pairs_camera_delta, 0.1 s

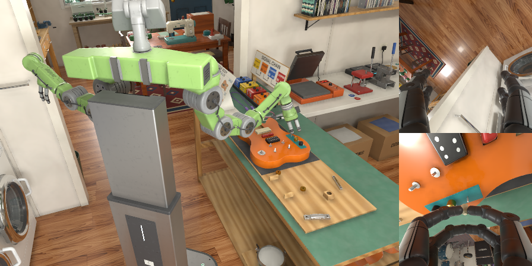R 509 -12 1615, 41 79 46, 6 -52 85, 6, tips 19 -11 131, 18 11 131, -18 6 130, -18 -6 130. L -826 -241 1727, -2 43 90, -45 80 -39, 126, tips 18 74 147, 18 -74 147, -18 -74 147, -18 74 147. Base. Camera 966, -5 -85 -52

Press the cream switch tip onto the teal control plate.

R: position x=+2 y=-3 z=+5 rotation rx=+0.3 ry=-0.1 rz=-0.3 grip=-6 thumb thumb_x=+0 thumb_y=+7 thumb_z=-5 index index_x=+0 index_y=-10 index_z=-6 middle middle_x=+0 middle_y=-9 middle_z=-5 ring ring_x=+0 ring_y=+9 ring_z=-5 | L: position x=+0 y=+0 z=+0 | base forward=+0 left=+0 turn_left=+0.0
